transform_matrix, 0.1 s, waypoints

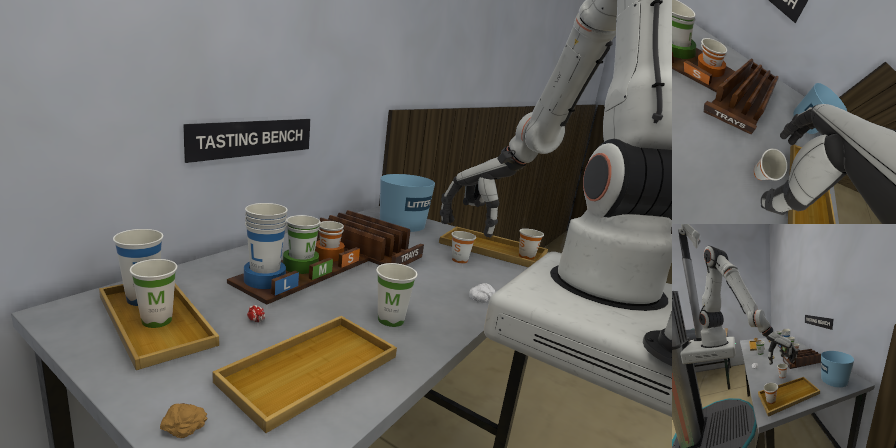R 443 -303 911, 0 1 -100, 99 -14 0, 104, tips 21 4 177, 34 129 178, 9 129 178, -14 57 93, -30 55 85. Base. Camera -41 828 1271, 61 -73 -31, -75 -65 7
matrix: 0.143 0.990 -0.001 0.443 0.990 -0.143 0.007 -0.303 0.006 -0.002 -1.000 0.911; gripper: 0.104; thumb: 0.021 0.004 0.177; index: 0.034 0.129 0.178; middle: 0.009 0.129 0.178; ring: -0.014 0.057 0.093; little: -0.030 0.055 0.085
base: 0.000 0.000 0.000

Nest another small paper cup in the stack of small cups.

matrix: 0.143 0.990 -0.001 0.443 0.990 -0.143 0.007 -0.303 0.007 -0.002 -1.000 0.896; gripper: 0.088; thumb: 0.022 0.013 0.177; index: 0.034 0.119 0.178; middle: 0.009 0.118 0.178; ring: -0.014 0.058 0.093
base: 0.001 0.001 0.000
